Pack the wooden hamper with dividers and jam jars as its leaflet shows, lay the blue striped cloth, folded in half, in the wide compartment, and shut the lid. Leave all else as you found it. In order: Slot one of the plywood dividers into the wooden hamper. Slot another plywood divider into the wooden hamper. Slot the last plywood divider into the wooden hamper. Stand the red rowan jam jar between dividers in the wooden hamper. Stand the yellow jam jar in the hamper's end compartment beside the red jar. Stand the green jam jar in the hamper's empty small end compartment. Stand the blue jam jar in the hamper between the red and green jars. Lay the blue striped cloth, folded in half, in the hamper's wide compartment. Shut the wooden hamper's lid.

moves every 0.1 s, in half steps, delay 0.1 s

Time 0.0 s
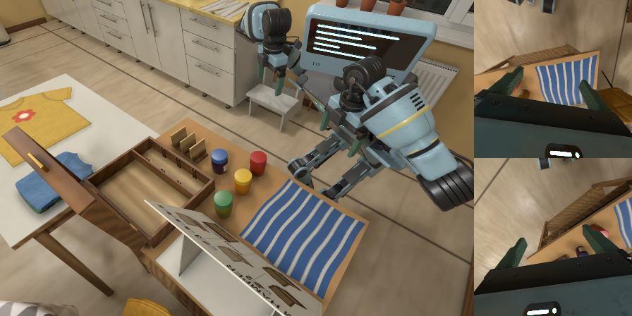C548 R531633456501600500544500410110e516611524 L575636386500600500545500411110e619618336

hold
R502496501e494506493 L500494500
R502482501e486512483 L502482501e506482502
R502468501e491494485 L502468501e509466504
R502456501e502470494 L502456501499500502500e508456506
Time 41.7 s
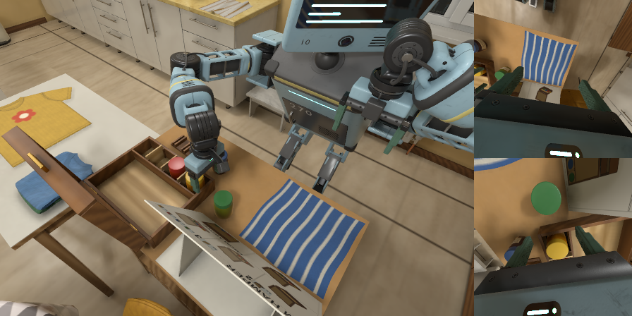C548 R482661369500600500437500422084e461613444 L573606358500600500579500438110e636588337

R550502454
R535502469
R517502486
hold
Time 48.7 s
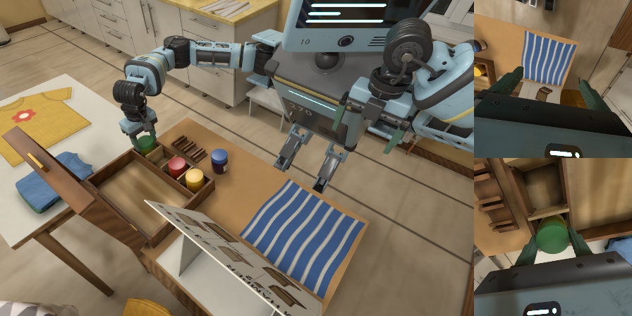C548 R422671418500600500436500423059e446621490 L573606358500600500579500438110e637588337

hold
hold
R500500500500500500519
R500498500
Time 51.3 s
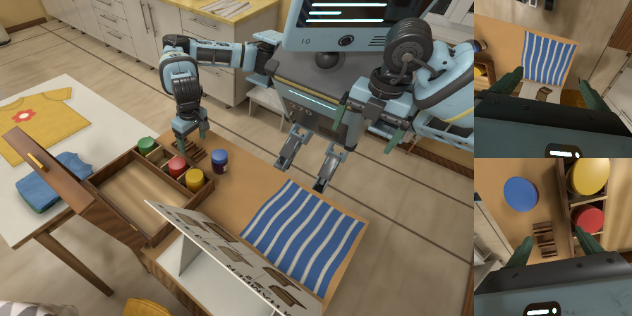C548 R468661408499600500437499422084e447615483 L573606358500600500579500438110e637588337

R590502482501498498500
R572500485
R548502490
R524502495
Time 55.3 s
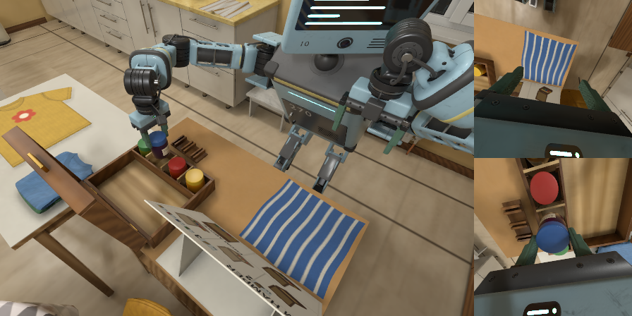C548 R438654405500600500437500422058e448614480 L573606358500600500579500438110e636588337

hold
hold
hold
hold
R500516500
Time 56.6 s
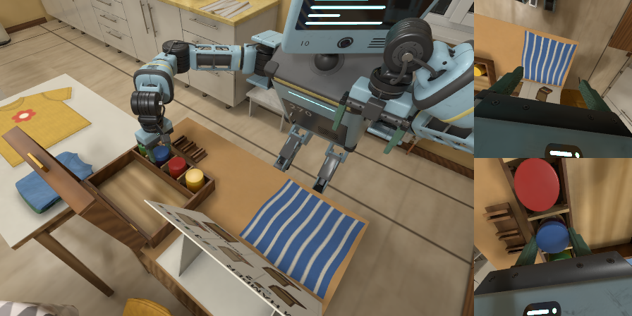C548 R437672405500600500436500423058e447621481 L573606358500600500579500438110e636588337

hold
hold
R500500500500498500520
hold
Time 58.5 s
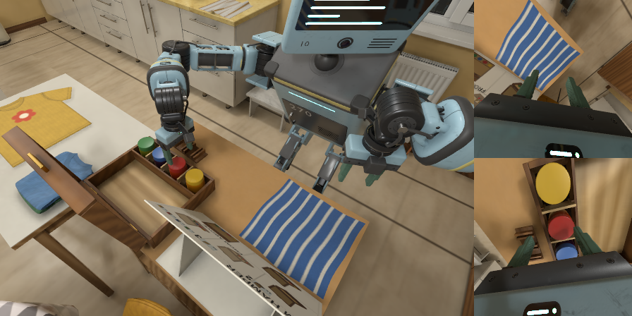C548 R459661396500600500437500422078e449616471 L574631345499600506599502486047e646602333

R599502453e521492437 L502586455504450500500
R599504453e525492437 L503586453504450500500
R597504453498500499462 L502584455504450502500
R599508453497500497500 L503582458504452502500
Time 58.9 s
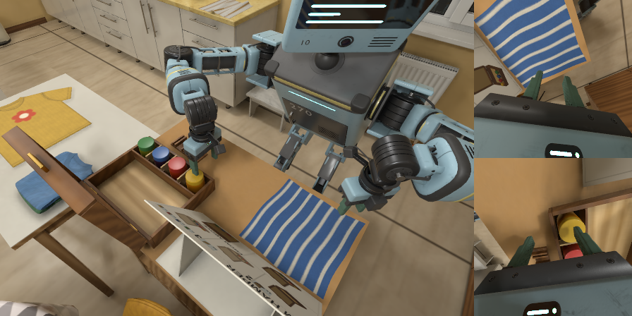C548 R480662385500600500437500422078e454614457 L574650335496600508597501524040e652610332

R599506453495500496500 L502570460504456502500e511522500
R599512453496500494500 L501556468504466500500
R598512451494500493500 L501538478502476501500
R597512453494500493500e546502439 L500520489500488500500
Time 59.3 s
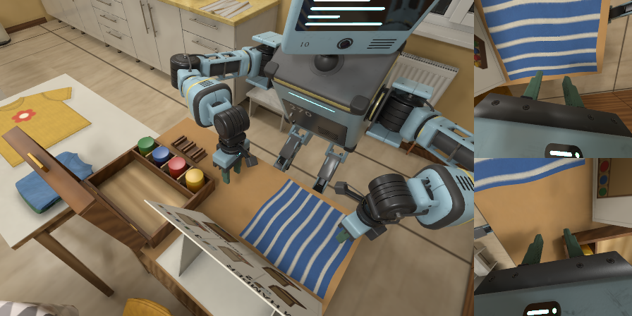C548 R501664376502600498437500423040e462615442 L575666327493599510584500554040e654616332

R599514453494500493500e549502443
R596512454494500493500
R588514457494500493500
R569510467495500496500
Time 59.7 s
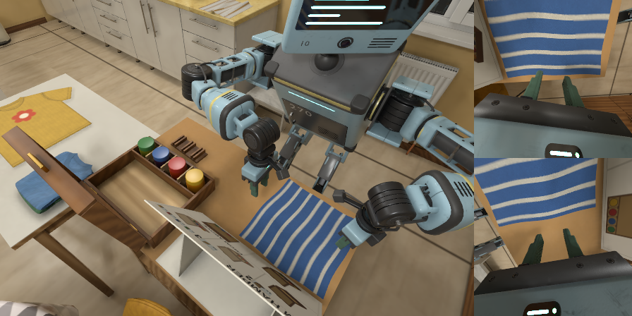C548 R522667366507600495437500423040e472616430 L575668326493599510581500558040e655616332

R547506477496500498500
R524502489
hold
hold
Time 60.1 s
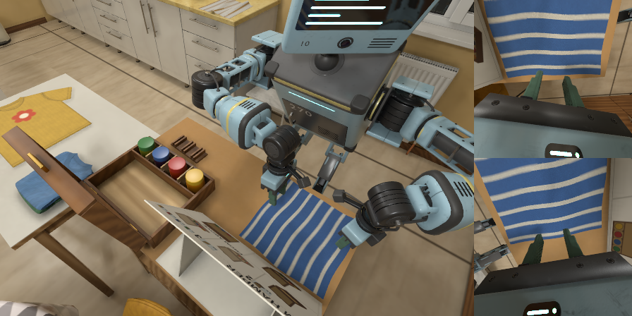C548 R533668360509599493437500423040e479617423 L575668326493599510581500558040e655616332

hold
hold
R502518505 L503518503
R504538511 L505540509
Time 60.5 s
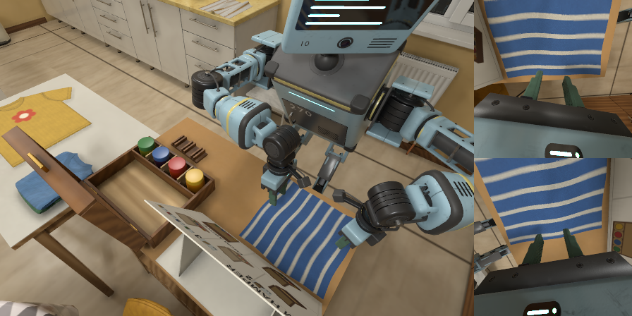C548 R533668360509599492437500423040e479617423 L575668326493599510581500558040e655616332

R504558517 L506560511500502500500
R505566518500502500500 L506566511
R504560515 L507560509
R502548510 L504546506
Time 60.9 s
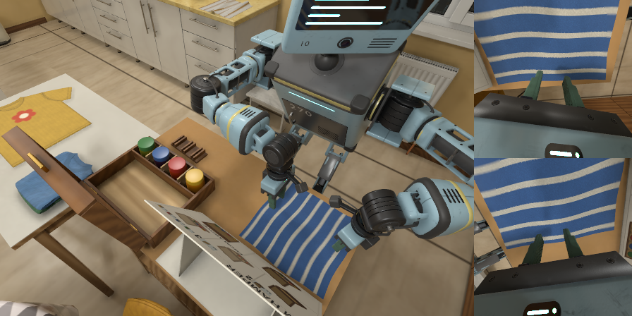C548 R534679363509599492436500423040e478623424 L576679328493599510582500557040e656621332

R502538505 L501538503
R501532503 L499530502
R500518500 L500518500
hold
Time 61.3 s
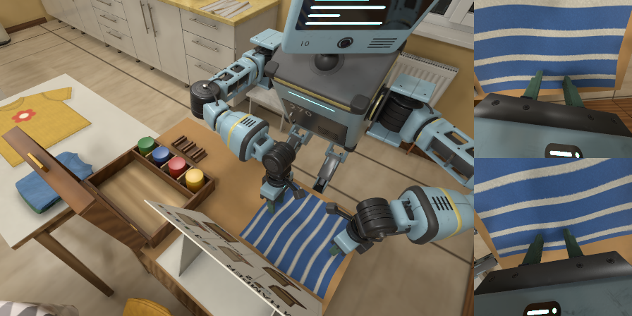C548 R534688365509599492436500423040e477627424 L577688329493599510582500557040e656624332

hold
hold
L500502500
R500506500 L500504500
L500506500
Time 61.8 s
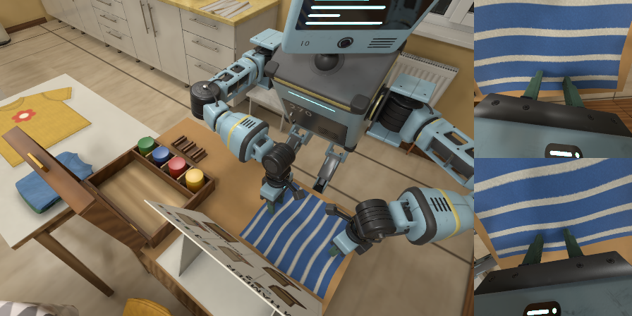C548 R534688365509599493436500423040e477628424 L577689329493599510582500557040e656624332

L500508500
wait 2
R501504498500500500490 L499508502500500500490
hold
R500504496498500499488 L497506501502500501490
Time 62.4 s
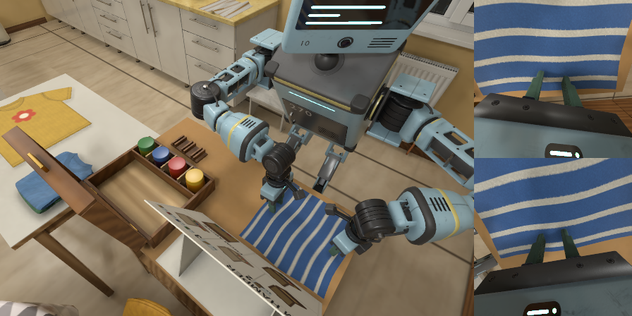C548 R535688365509599493436500423030e477628424 L577689329493599510582500557031e656625332

L496506500502500501490
R498506495499500502490 L496506500499500502490
R501506494 L497508501499500502490
R501504494500502500494 L497506503500500500491
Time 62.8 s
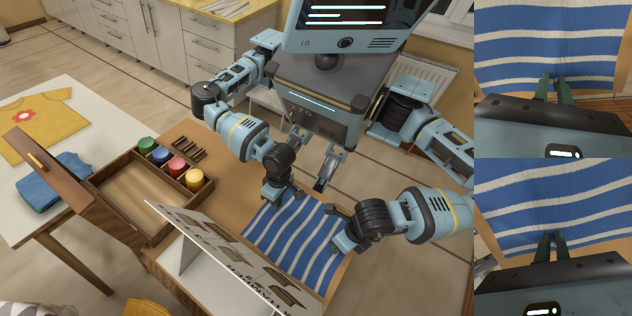C548 R535688365509599493436500423012e477628424 L576689329493599509582501557012e656625332

R501504494498502499494 L497506501502500501494
L499508502
L502508501
hold
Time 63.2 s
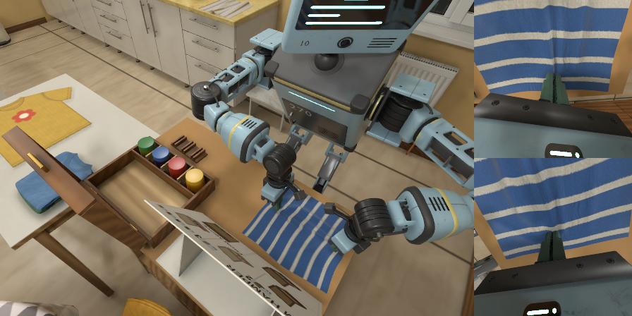C548 R535688364509599492435500424002e478628424 L575689329492599510582501557004e656625332

hold
R498486499 L503486499502502496500
R496466500503502499500 L503466497502504494500
R497444501 L502444496500502496495
R499434502 L500434500
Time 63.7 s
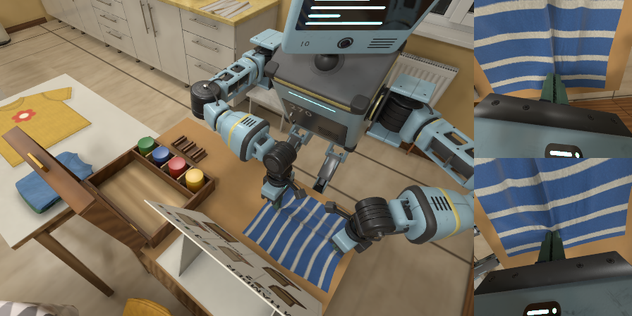C548 R535685364510599493435501424002e477626424 L576685329494599511583499556003e655624331

R500420500 L500420500
R500408500 L500408500e498466504
R501400498 L500402500e492460503
R500402500 L498400499e492460503
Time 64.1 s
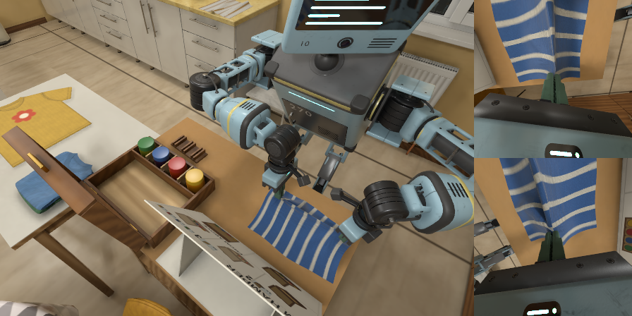C548 R535668364510599493435501424002e478618424 L576669329495599510583498556002e655618332

R500402500 L498402499
R501402498 L498402499
R501408498 L500408500
R500414500 L500414500
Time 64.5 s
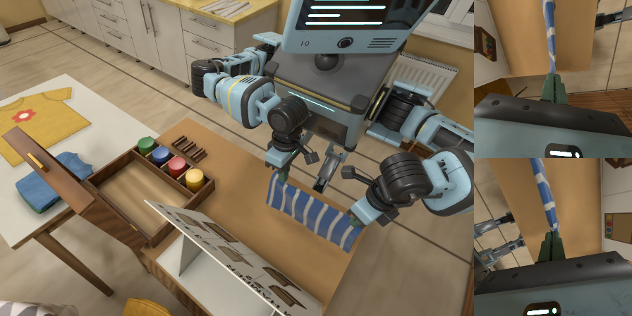C548 R535647364510599493435501424002e480607425 L576647329495599511583498556002e653610332

R500434500 L500434500
R500456500 L498456499
R498480499 L498478499
R500492500
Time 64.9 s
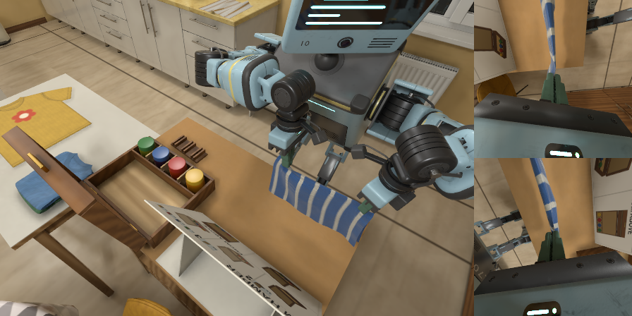C548 R535633364510599493435501424002e484600425 L576633329495599511583498556002e650605333

hold
R500500500
hold
hold
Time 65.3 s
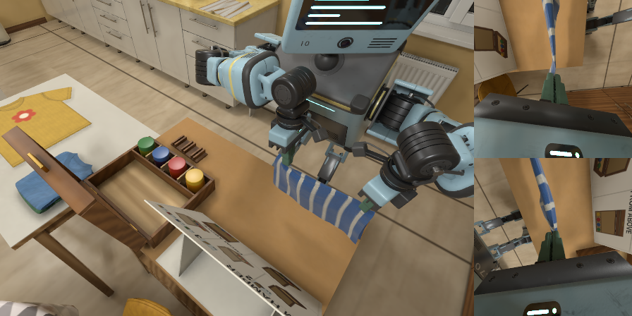C548 R535631364510599493435501424002e484599425 L576632329495599511583498556002e649605333

B500498499
B502492496
B504485493
B506478491
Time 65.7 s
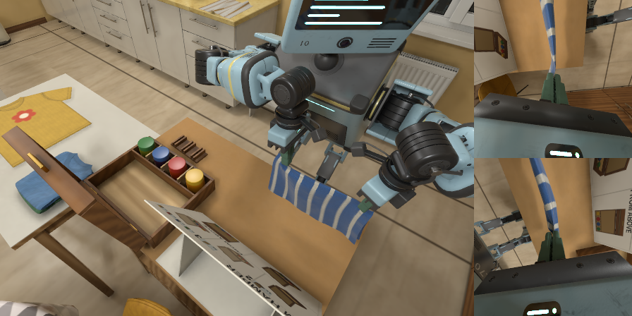C548 R534631365509599493435501424002e482599426 L574632329495599511583498556002e648605333

B508473489
B509469487
B510467485
R500500500 B510465485
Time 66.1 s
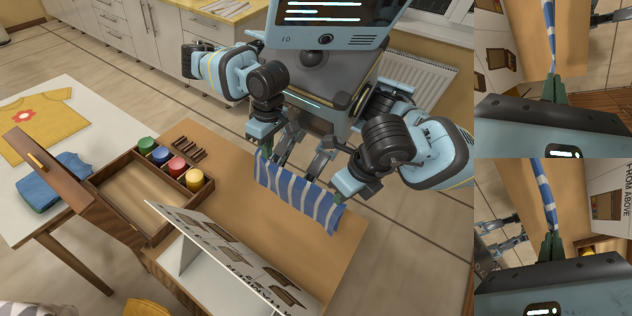C548 R520632371509599493432501426002e471599434 L559632335495599511585498553002e633605336

B510465485
B509467486
B508470487
B507474488
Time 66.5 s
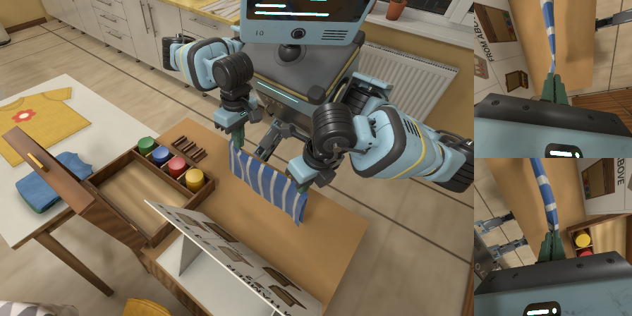C548 R501632381509599492429501430002e455599446 L539632342496599511587498549002e613605340

B506480491
B504486494
B502492497
hold
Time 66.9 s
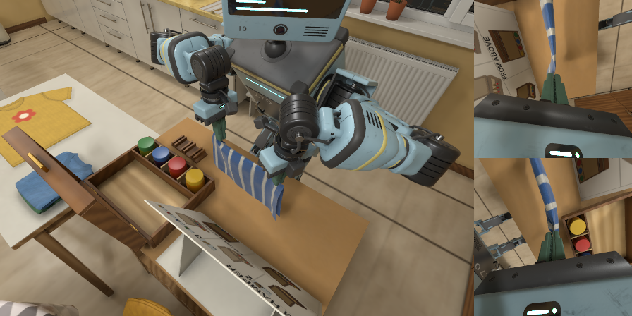C548 R490632387509599492427501432002e446599453 L526632348496599511588498547002e601605343

hold
hold
hold
hold
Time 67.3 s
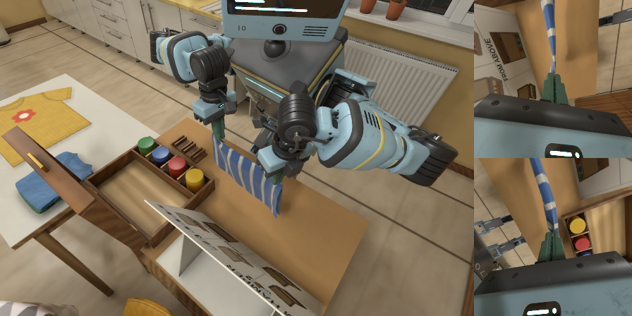C548 R490632387509599492427501432002e446599454 L526632348496599511588498547002e600605344

hold
R475500507 L479498508499498502500
R446502514497498501500 L454498515498498504500
R414502522494496504500 L423498526496496505500
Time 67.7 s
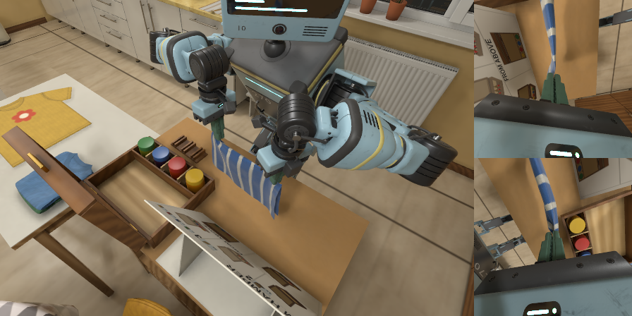C548 R488631388509599492427501432002e445599455 L525632348495599511588499547002e599604344

R397502525492494508500 L407500534492494508500
R390502527492494508500 L400500535490494509500
R390500527492494509500 L400500535489494510500e423476512
R390500529492494509500 L397500536491494511500e420476518
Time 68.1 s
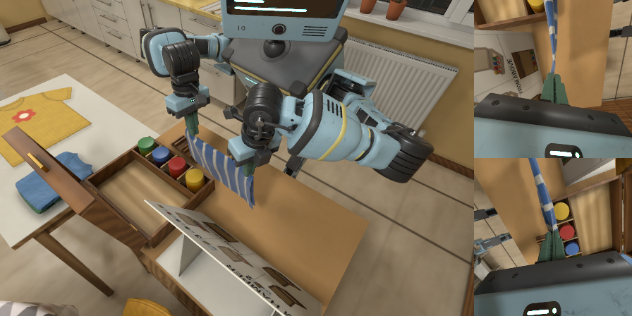C548 R468632393505599487430494429002e434602466 L506632355491599506586505550002e584601344

R390500529492494509500 L399498537491494511500e419480522
R389500526492494509500 L399500537491494511500e417484525
R389498526492494509500 L397500536489494510500e417484532
R389500526492494509500 L398500534489494510500e416484538
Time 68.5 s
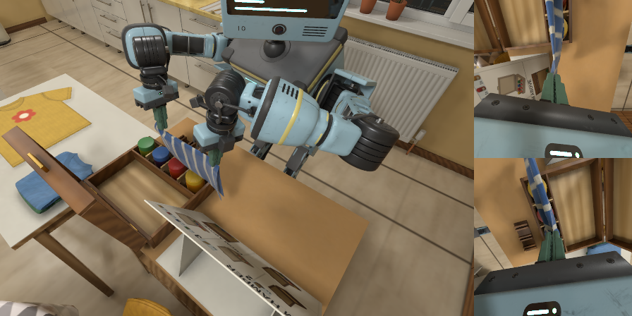C548 R444632398499598480434485427002e425605479 L484632362484599498583515553002e566597348

R390504527489494510500 L400504535489494510500
R403518523489494510500 L410520531489494510500
R418538519490494509500 L423540526492494509500
R449564508492496508500 L453564512492496509500
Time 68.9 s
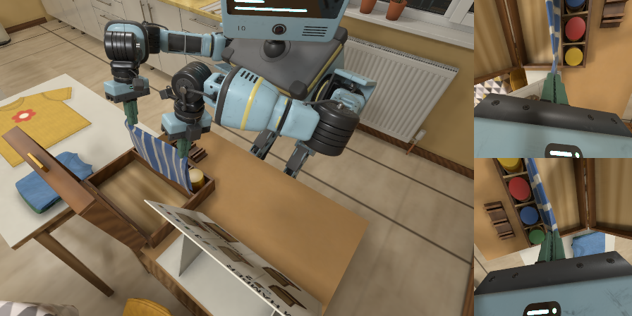C548 R422633404494596472438474425002e420608490 L463633370477597490580524555002e549595357

R478582501492498508500 L480582500492500508500
R492588492495500507500 L491588490493500506500e502532486
R489584484495500507500 L490586483496500505500
R477574473494500504500 L480576472496500505500
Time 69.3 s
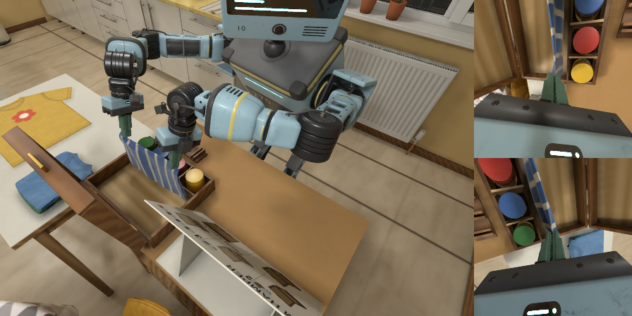C548 R414649404489594467441468426002e417618496 L456649371472595484577532555002e544601356

R468566462495500502500 L467564460496500505500
R463560454497500503500 L462558453494500504500
R462556453496500505500 L462556453
R463554454496500505500e510520463 L463556454497500503500
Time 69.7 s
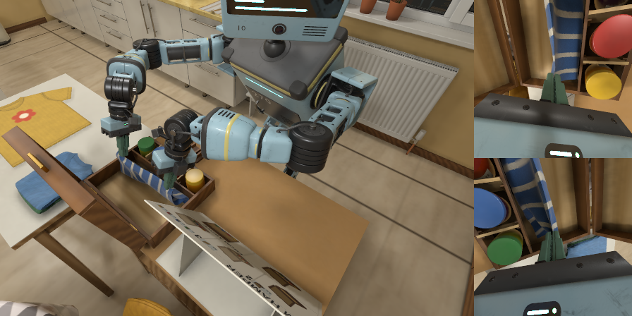C548 R408664397487592464442464427002e417625492 L450664363470593481576536554002e541610356

R463556454496500505500e512518462 L463556454496500505500e474532509
R464556452497500503500e516526457 L462556453496500505500
R463554454497500503500e519530456 L462552453496500505500
R468546462497500503500e517524461 L469546461497500503500
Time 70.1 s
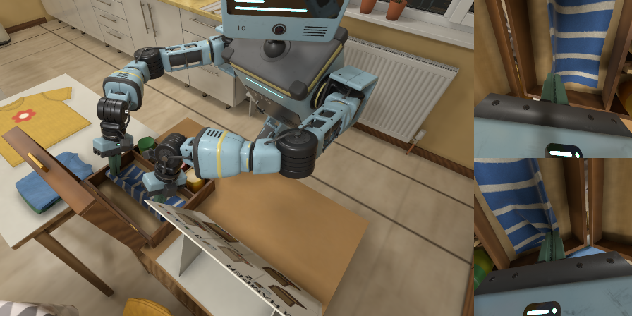C548 R400676386485591462443460428002e420630483 L442676353468592479575539553002e536618358

R477534473497500503500 L478534471497500503500
R489516484 L488516486
L497504497
hold
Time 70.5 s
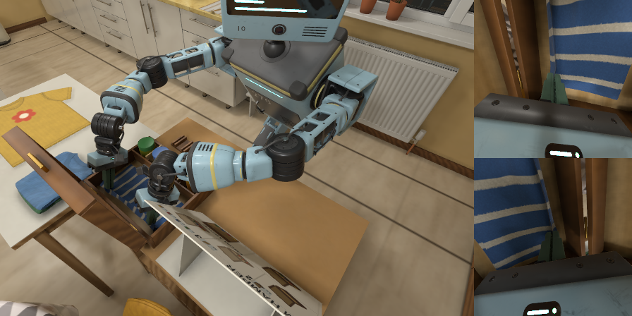C548 R395684380484590460443458429002e423634477 L437684347466591477575541552002e532624361

R500500500
R500500500500500500520 L500500500500500500520
R500500500
hold
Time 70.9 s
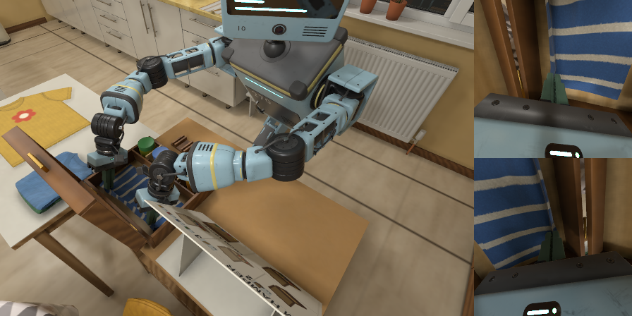C548 R395684380484590460443458429002e423634477 L437683347466591477575541552003e532624361

L500500500
hold
hold
hold
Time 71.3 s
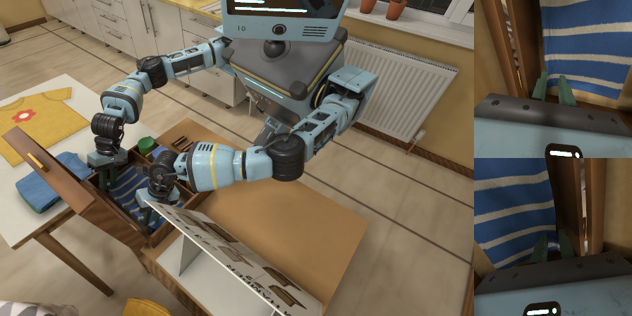C548 R395684380484590460443458429022e423634477 L437683347466591477575541552022e532624361

hold
R501500498
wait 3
R504476506 L505478504
R509450510 L509454510
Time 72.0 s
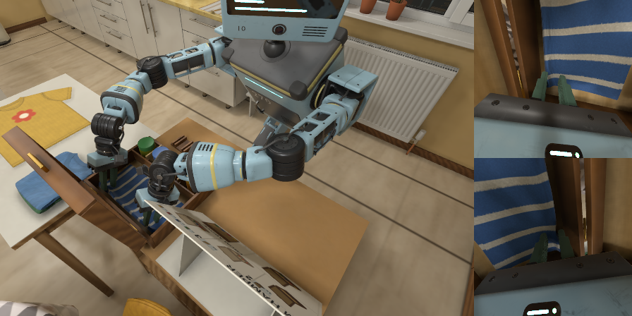C548 R395684380484590460443458429022e423634476 L437683347466591477575541552022e532624361

R514422517 L516426518
R520410519501498503500e493478512 L523416527e522446490
R519402512502486520500e494450519 L536414533e533440488
R519408502505472539500e497430512 L550422541
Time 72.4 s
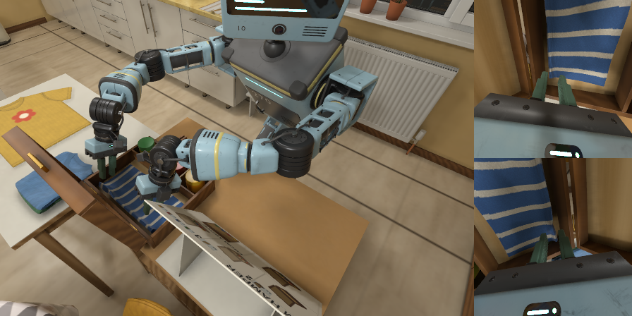C548 R398669383483590460445457428022e421629480 L440670350466591477575541552022e536616359

R520408498509466550500e502438505 L563432545
R524402491510464552500 L569432543501500498540
R521410487510462552500 L583454536501504494540
R519406482508462551540 L593464523501510492540
